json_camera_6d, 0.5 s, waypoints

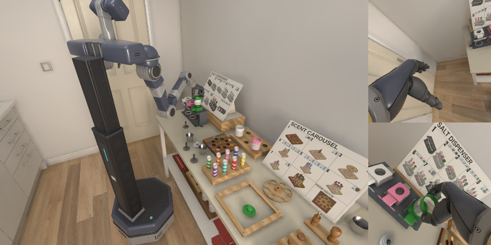R 106 -193 1442, 6 85 52, 80 -36 49, 51, tips 15 14 124, 24 79 125, 6 80 126, -10 43 56, -22 42 51. L -480 -466 1482, 4 86 51, -60 43 -68, 96, tips 15 12 123, 21 -106 124, 4 -106 125, -13 -107 122, -28 -104 102. Base. Camera 803, -4 -86 -51
{"right": {"position": [0.106, -0.193, 1.442], "rotation": [-0.603, -0.379, 0.702, 0.795, -0.356, 0.491], "gripper": 0.051, "thumb": [0.015, 0.014, 0.124], "index": [0.024, 0.079, 0.125], "middle": [0.006, 0.080, 0.126], "ring": [-0.010, 0.043, 0.056], "little": [-0.022, 0.042, 0.051]}, "left": {"position": [-0.480, -0.466, 1.482], "rotation": [0.802, 0.277, -0.530, -0.597, 0.428, -0.679], "gripper": 0.096, "thumb": [0.015, 0.012, 0.123], "index": [0.021, -0.106, 0.124], "middle": [0.004, -0.106, 0.125], "ring": [-0.013, -0.107, 0.122], "little": [-0.028, -0.104, 0.102]}, "base": [0.000, 0.000, 0.000]}

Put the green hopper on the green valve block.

{"right": {"position": [0.106, -0.193, 1.442], "rotation": [0.379, -0.505, 0.776, 0.923, 0.142, -0.359], "gripper": 0.036, "thumb": [0.018, 0.036, 0.120], "index": [0.023, 0.066, 0.123], "middle": [0.006, 0.067, 0.122], "ring": [-0.010, 0.043, 0.056], "little": [-0.021, 0.041, 0.052]}, "left": {"position": [-0.480, -0.466, 1.481], "rotation": [0.802, 0.277, -0.530, -0.597, 0.428, -0.679], "gripper": 0.096, "thumb": [0.015, 0.012, 0.123], "index": [0.021, -0.106, 0.124], "middle": [0.004, -0.106, 0.125], "ring": [-0.013, -0.107, 0.122], "little": [-0.028, -0.104, 0.102]}, "base": [0.000, 0.000, 0.000]}
